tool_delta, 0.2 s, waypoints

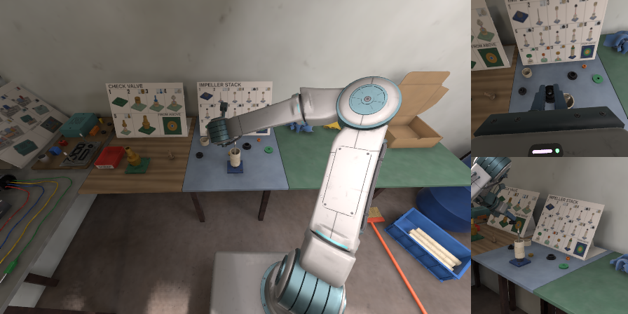R -48 496 588, -2 67 75, 100 0 2, 15. Camera 1525, 0 74 67, 100 0 0

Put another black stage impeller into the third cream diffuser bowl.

R495530502501500499485
